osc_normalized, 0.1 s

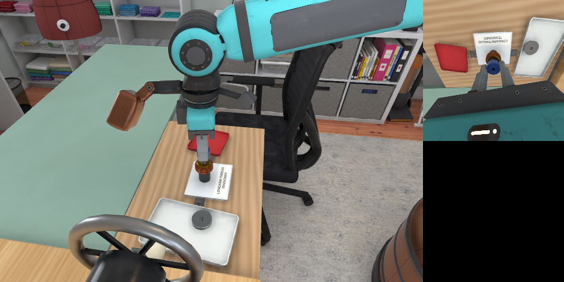R 825 409 848, 0 0 -100, -52 85 0, 27. Camera 587 770 1242, 39 -65 -65, -87 -50 -2

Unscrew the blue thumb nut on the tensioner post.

[0.000, 0.000, 0.004, 0.000, 0.000, 0.339, 1.00]
